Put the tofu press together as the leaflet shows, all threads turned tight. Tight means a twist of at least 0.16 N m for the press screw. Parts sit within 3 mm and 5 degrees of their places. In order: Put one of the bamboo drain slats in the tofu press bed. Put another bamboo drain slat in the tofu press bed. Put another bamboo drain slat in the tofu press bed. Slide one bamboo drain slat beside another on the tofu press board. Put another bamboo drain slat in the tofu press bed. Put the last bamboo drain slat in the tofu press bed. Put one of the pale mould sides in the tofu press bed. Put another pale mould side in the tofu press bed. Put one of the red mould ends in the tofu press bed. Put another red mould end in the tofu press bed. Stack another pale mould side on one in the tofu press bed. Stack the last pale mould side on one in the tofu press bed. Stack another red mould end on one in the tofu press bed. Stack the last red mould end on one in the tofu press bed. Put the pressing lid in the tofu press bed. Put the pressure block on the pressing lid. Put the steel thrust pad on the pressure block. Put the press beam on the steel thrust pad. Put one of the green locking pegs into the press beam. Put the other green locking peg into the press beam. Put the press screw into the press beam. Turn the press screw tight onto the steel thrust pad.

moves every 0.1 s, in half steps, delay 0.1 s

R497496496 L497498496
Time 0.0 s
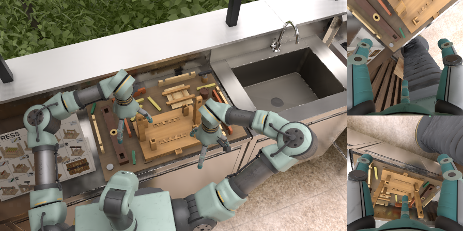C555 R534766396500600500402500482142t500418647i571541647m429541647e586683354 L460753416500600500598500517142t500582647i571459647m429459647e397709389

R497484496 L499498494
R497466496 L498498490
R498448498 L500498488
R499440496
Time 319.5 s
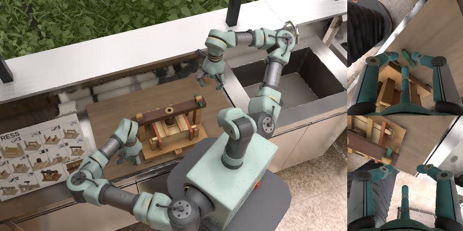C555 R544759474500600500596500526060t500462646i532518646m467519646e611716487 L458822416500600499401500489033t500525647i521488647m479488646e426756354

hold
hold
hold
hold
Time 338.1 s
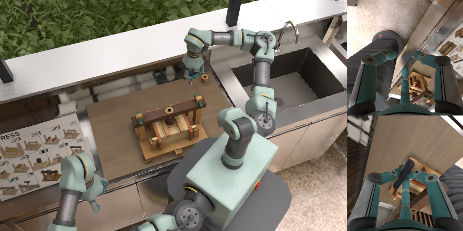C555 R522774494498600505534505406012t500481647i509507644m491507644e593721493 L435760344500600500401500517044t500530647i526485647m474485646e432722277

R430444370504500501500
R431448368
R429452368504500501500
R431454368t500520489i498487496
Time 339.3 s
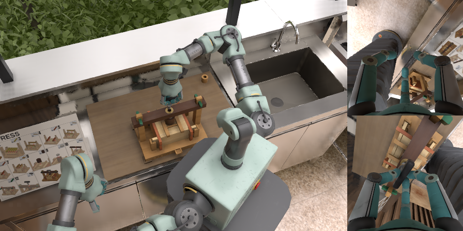C555 R499764453497600509534509406012t500481647i510507644m491507644e558712488 L435760344500600500401500517044t500530647i526485647m474485646e432722277

hold
hold
hold
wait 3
R504496499
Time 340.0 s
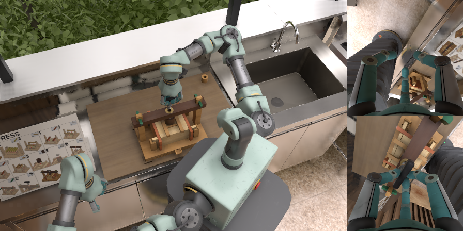C555 R499764453497600509534509406012t500481647i510507644m491507644e557712488 L435760344500600500401500517044t500530647i526485647m474485646e432722277

R506496500
R506496502
hold
hold
hold
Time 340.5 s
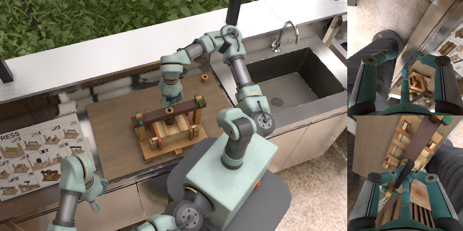C555 R499764453497600509534509406012t500481647i510507644m491507644e558712488 L435760344500600500401500517044t500530647i526485647m474485646e432722277

hold
R503498499498500499500
R503500499494502498500
R501502496493504495500
R501506498491504495500
R501510498e496504501
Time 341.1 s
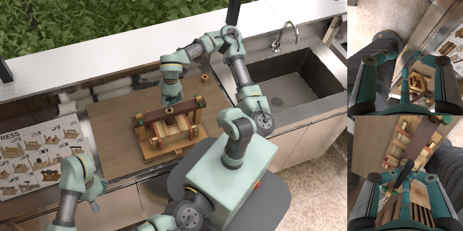C555 R499764453498600507533507406012t500481647i510507644m491507644e558713489 L435760344500600500401500517044t500530647i526485647m474485646e432722277

R503516499496502499500
R503520499
R504522499
R504524499
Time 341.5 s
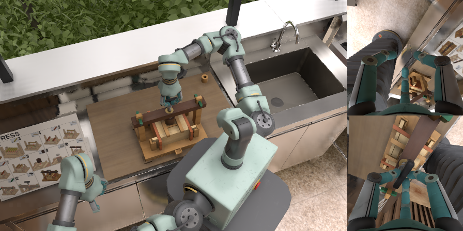C555 R499767453500600504532504405012t500481647i510507644m491507644e557714489 L435760344500600500401500517044t500530647i526485647m474485646e432722277

R503522499
R503516499
R503508499500502500500
R502502501500508500500
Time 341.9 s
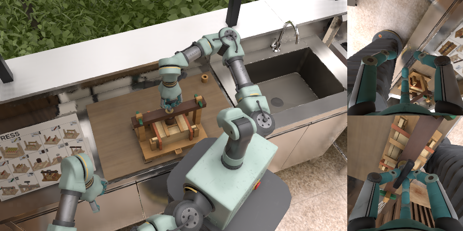C555 R499771452500600504532504405012t500481647i510507644m491507644e557716489 L435760344500600500401500517044t500530647i526485647m474485646e432722277

R502500501500516500500
R502500501500526500500
R500500500500538500500
R500500500500546500500
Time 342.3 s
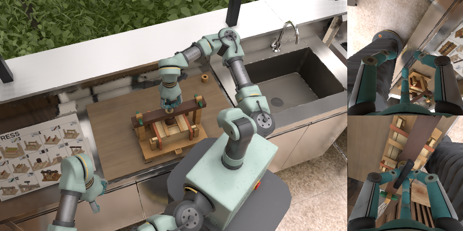C555 R499771452500600504524504403012t500481647i510507644m491507644e557717489 L435760344500600500401500517044t500530647i526485647m474485646e432722277

R499500502500550500500
R499500502500550500500t500521489m502486495
R499500502500550500500
R500500500500542500500
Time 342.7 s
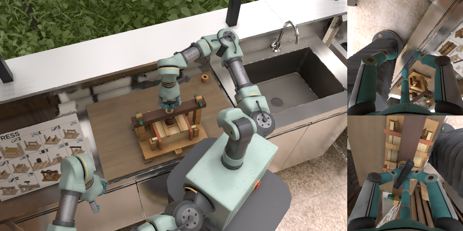C555 R498771452501600504499504400012t500481647i510507644m491507644e556718489 L435760344500600500401500517044t500530647i526485647m474485646e432722277

R500500500500534500500
R502500501500522500500
hold
hold
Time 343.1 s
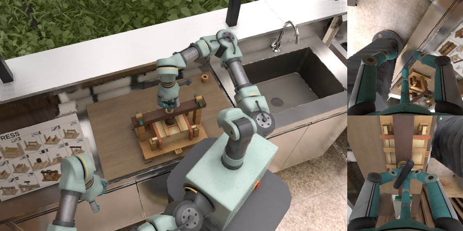C555 R498771452502600504481504402012t500481647i510507644m491507644e555718489 L435760344500600500401500517044t500530647i526485647m474485646e432722277

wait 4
R504498501
hold
hold
hold
Rt500513494i497495497m501492497
Rt500502499i500499500m500499500
Rt500499500i501500500m499501500
R503498499t500497500i503501500m498501500
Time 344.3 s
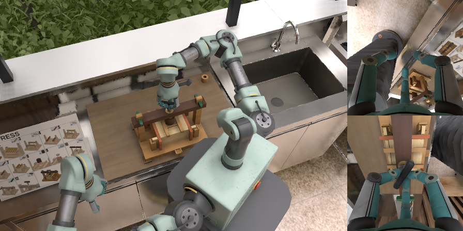C555 R498771452502600504480504402015t500480647i510508645m491509644e555718489 L435760344500600500401500517044t500530647i526485647m474485646e432722277

Rt500496500i504501500m496501500
Rt500494500i509503501m491503501
Rt500487500i518508502m482508502
Rt500480500i522512502m477511502
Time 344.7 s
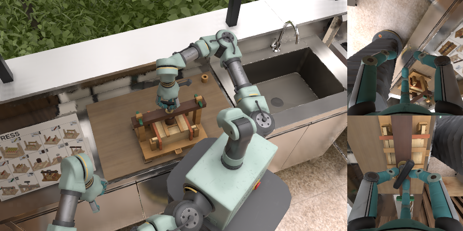C555 R498771452502600504480504402031t500472647i518511645m483512645e555718489 L435760344500600500401500517044t500530647i526485647m474485646e432722277

Rt500475500i525514501m474513501
Ri519511500m480510500
Rm487507500
hold
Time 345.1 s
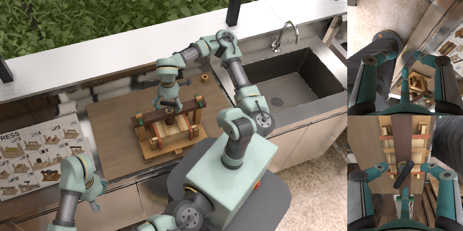C555 R498771452502600504480504402084t500448647i542525647m458525646e555718489 L435760344500600500401500517044t500530647i526485647m474485646e432722277

hold
hold
R508500501499500504500i501500500
R519502505494500511500
R531504509491500518500
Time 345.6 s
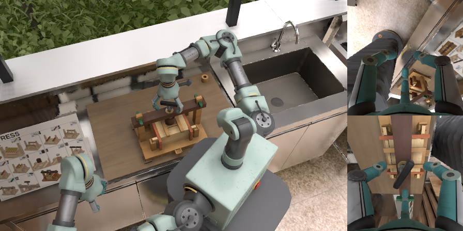C555 R499771452501600503480503402088t500448647i545526646m455526647e556719490 L435760344500600500401500517044t500530647i526485647m474485646e432722277

R538502514488500521500
R534502519489500519500
R519500528
R508500541
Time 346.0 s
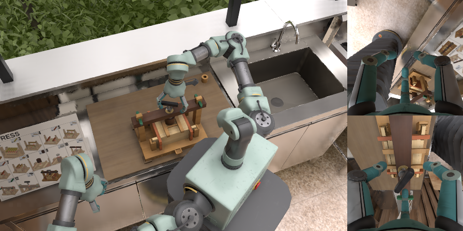C555 R503771455491600497480496402088t500448647i545526646m455526647e567724493 L435760344500600500401500517044t500530647i526485647m474485646e432722277

R509500557
R523500564
R547500558m500498500
R568500540m500497500
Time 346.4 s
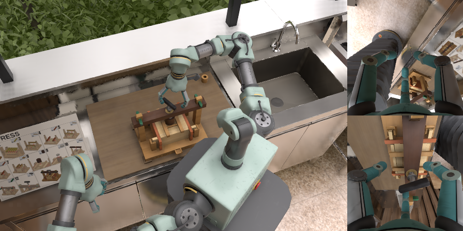C555 R505772463490599497480495402089t500448647i545526646m454528647e574725494 L435760344501600500401500517044t500530647i526485647m474485646e432722277

R581500513
R579500482m502497500
R562500452m503498500
R539500433
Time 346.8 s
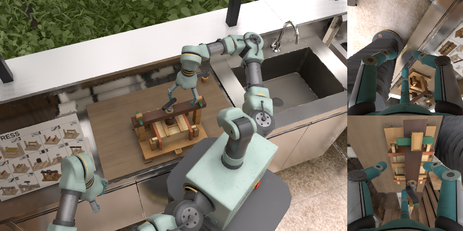C555 R516772464490599497480495402089t500448647i545526646m453525647e585726494 L435760344500600500401500517044t500530647i526485647m474485646e432722277

R509500424m504500500
R480500427
R451500442m503503500
R435500463500498500500
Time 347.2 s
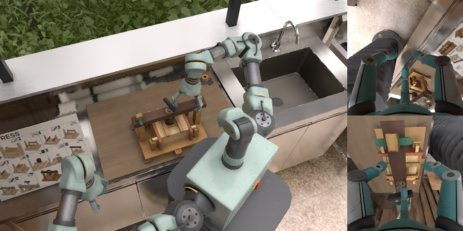C555 R516772453490599497480495402085t500448647i545526646m458523646e578726495 L435760344500600500401500517044t500530647i526485647m474485646e432722277

R426500494m499504500
R430500523m497503500
R447500551m495502500
R473500569m495501500
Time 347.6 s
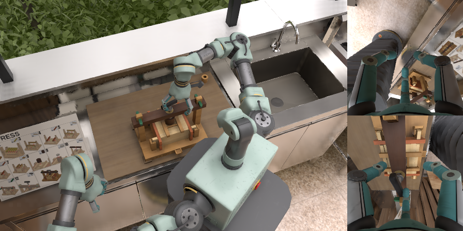C555 R505773454490599497481495402087t500448647i545526646m458528646e569725494 L435760344500600500401500517044t500530647i526485647m474485646e432722277

R506498577m495500500
R534498570m496498500
R562498552
R574500525m500496500
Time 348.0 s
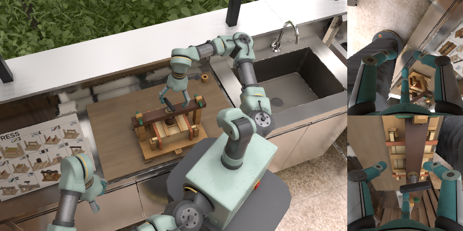C555 R506773465490599497481495402091t500448647i545526646m452529646e576726494 L435760344500600500401500517044t500530647i526485647m474485646e432722277

R579500495m502496500
R570500466
R549500441m505497500
R522500427e481492499
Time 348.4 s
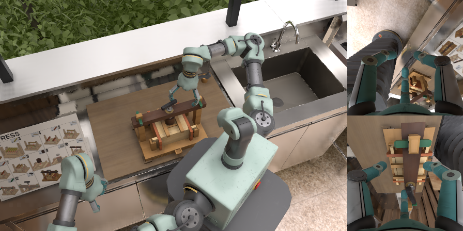C555 R517773462489599497480495402090t500448647i545526646m451524646e585727495 L435760344500600500401500517044t500530647i526485647m474485646e432722277

R492500423m505500501e443488498
R465500432m504501501
R441500453m503503501
R428500480m500505500
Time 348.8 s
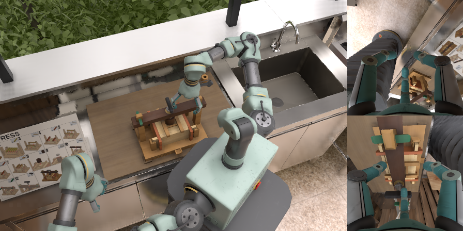C555 R514773452490599497480495402085t500448647i545526646m458522647e576725494 L435760344500600500401500517044t500530647i526485647m474485646e432722277

R425500513
R438500541m496504500
R462500563
R492500574m495501500
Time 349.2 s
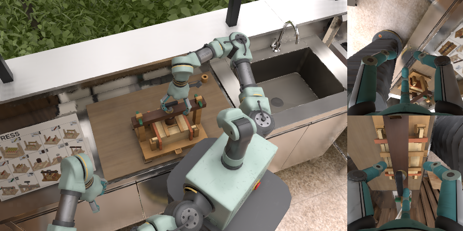C555 R504774455490599497481495402088t500447647i545526646m458529647e569725494 L435760344500600500401500517044t500530647i526485647m474485646e432722277

R524498573
R550500561m497498499
R569500538m499496499
R578500509m500495499
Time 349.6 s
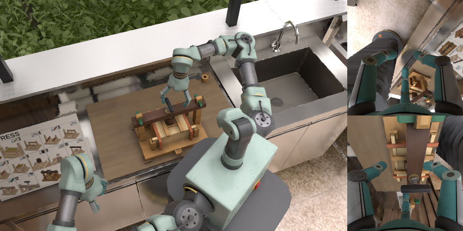C555 R508774465490599497481495402091t500447647i545526646m452529646e578726494 L435760344500600500401500517044t500530647i526485647m474485646e432722277

R575500476m502495500
R561500450m504497500
R536500430
R507500424m505500500
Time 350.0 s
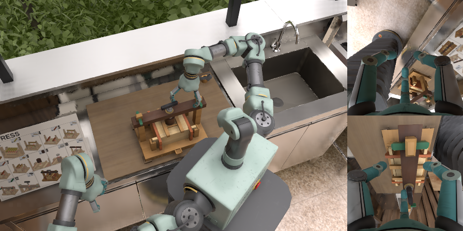C555 R518774461489599497480495402089t500448647i545526646m452524646e586727494 L435760344500600500401500517044t500530647i526485647m474485646e432722277

R476500427m505501501
R449500443
R431500468m501504501
R424500498
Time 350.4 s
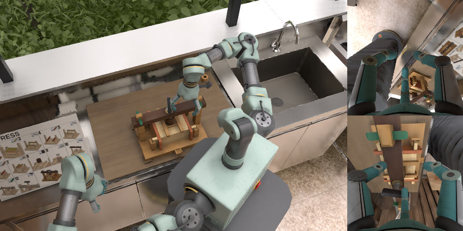C555 R513774451490599497480495402085t500448647i545526646m459524647e574726494 L435760344500600500401500517044t500530647i526485647m474485646e432722277

R431500530m497503500
R452500555m496502500
R480500572m495501500
R509500576
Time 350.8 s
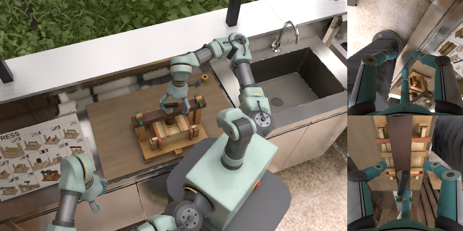C555 R503775457490599497481495402088t500447647i545526646m457528647e570726494 L435760344500600500401500517044t500530647i526485647m474485646e432722277

R539500568m497498500
R561500548m498497500
R578500520
R578498490m501497499
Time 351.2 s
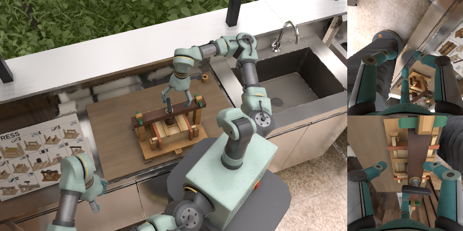C555 R510775466490599497481495402091t500447647i545526646m451528647e580727495 L435760344500600500401500517044t500530647i526485647m474485646e432722277

R568498461m503497499e543500499
R546498438m504498499e513496500
R519500426m505499500
R491500424
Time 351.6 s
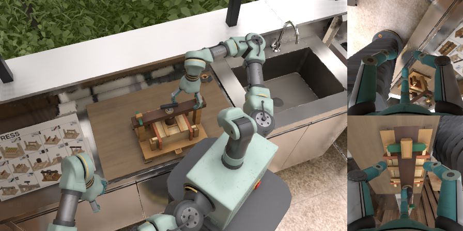C555 R518775459489599497480495402088t500448647i545526646m453523646e585727495 L435760344500600500401500517044t500530647i526485647m474485646e432722277

R470500436m504502501
R458500453m502504501
R457500472
R467500486m498503500
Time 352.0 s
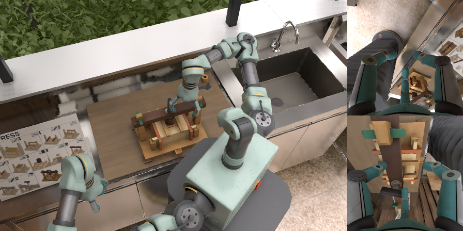C555 R513775451490599497480495402086t500448647i545526646m459525647e574726494 L435760344500600500401500517044t500530647i526485647m474485646e432722277

R481498495m497502500
R492498499m496502500
hold
Rm496501500
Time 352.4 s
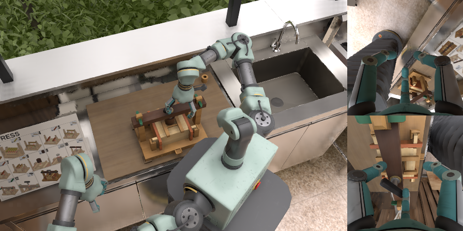C555 R510775450490599497481495402087t500447647i545526646m457527647e572726494 L435760344500600500401500517044t500530647i526485647m474485646e432722277

hold
Rm496500500
hold
hold
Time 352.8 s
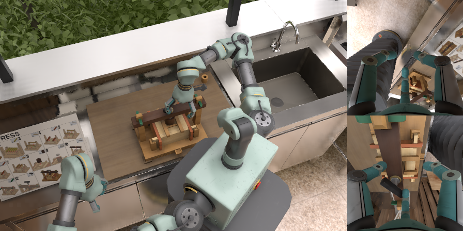C555 R510776450490599497481495402089t500447647i545526646m455527647e571726494 L435760344500600500401500517044t500530647i526485647m474485646e432722277

hold
Rm497499499
hold
R496496499
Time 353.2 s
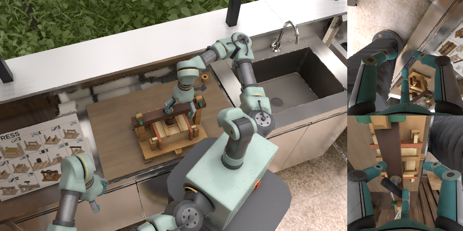C555 R510776450490599497481495402089t500447647i545526646m454527646e571726494 L435760344500600500401500517044t500530647i526485647m474485646e432722277

R492496499m498499500
R489496502m499499500
R489496502
R488496504500502500500
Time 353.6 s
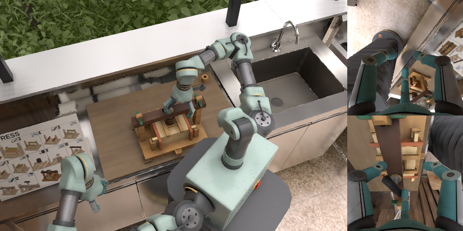C555 R509775450490599497481495402088t500447647i545526646m455526646e570726494 L435760344500600500401500517044t500530647i526485647m474485646e432722277

R487498506
R487498506
R488498509m496499501
R488498509
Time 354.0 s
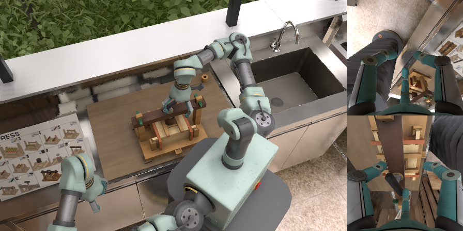C555 R507775451490599497480495402087t500447647i545526646m458527646e569726494 L435760344500600500401500517044t500530647i526485647m474485646e432722277

R488500510
R488500510m493498500
R487500512m491498500
R488500515m490497500
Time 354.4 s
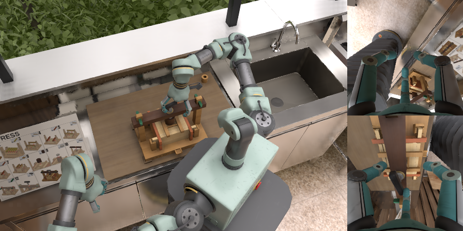C555 R505775452490599497481495402086t500447647i545526646m460528647e568726494 L435760344500600500401500517044t500530647i526485647m474485646e432722277

R488500515m489497500
R489498517500502500500
R489498517m488496500
R491498520m487496499
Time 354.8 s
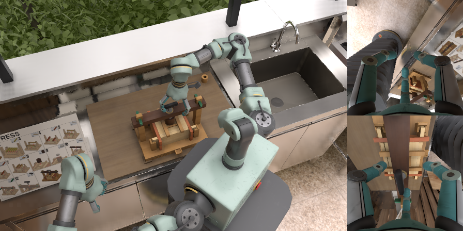C555 R504775453490599497481495402087t500447647i545526646m460529647e568726494 L435760344500600500401500517044t500530647i526485647m474485646e432722277

R492498521
R492498521m486495499
R501498498500502500500m484491499
Rm484489499
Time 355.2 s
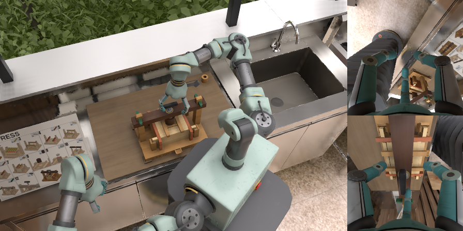C555 R504775455491599496482495402088t500447647i545526646m460533646e568726494 L435760344500600501401500517044t500530647i526485647m474485646e432722277

Rm483488499
hold
Rm486490499
hold
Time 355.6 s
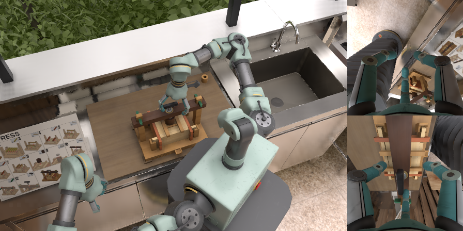C555 R504775453491600496483495402089t500447647i545526646m455528646e568726494 L435760344500600500401500517044t500530647i526485647m474485646e432722277

R497498503501506503500m487490499
R497498497
R498494495m488490499
R497484497
